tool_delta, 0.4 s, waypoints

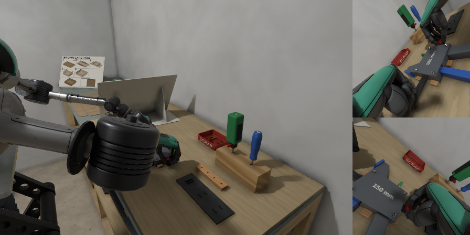R -32 459 652, 6 100 4, 84 -8 53, 7, tips 14 37 124, 22 60 126, 4 58 123, -13 56 122, -28 57 110. L -131 466 819, 27 96 -2, -96 27 10, 0, tips 21 -44 80, 17 -48 125, 7 -43 74, -10 -40 66, -23 -38 59. Base. Camera 508, 0 40 92, 100 0 0

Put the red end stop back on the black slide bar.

R500499503500500500493t507516494i498483493m500500500r500500500l500500500 L500500500t500500501i499500500m500500500r500500500l500500500 B500500500
